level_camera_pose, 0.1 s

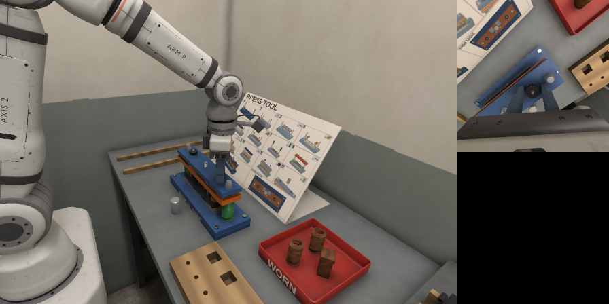R -6 348 575, 0 100 0, -5 0 -100, 33. Base. Camera 490, 2 44 90, 100 -4 0
R499587394500600500495500400033 B500500500

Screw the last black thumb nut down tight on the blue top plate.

R499587394500600501524501403033
